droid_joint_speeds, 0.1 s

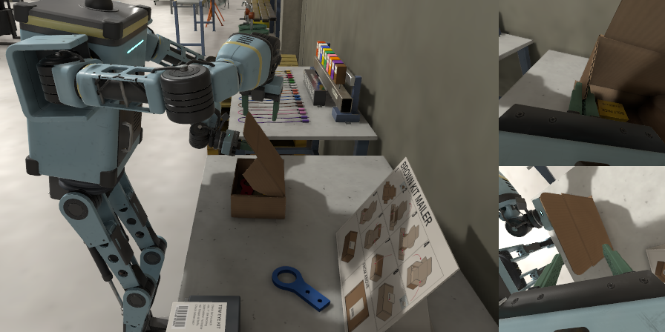R joints 102 30 -85 96 101 -78 -9, 464 -56 319, -1 33 -94, 97 -24 -9, 75. L joints 72 30 -118 112 -30 -90 116, 462 117 126, 98 -5 -20, -5 -100 0, 3. Torso joints 507. Base. Camera 444 -1153 725, -1 88 -47, 100 1 1

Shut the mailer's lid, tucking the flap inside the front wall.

[-0.17, -0.62, 0.09, -0.90, 0.24, -0.16, -0.83, 0.32, 0.00, -0.01, 0.00, 0.00, 0.00, 0.00, 0.00, 0.96, 0.000, 0.000, 0.000, 0.00]
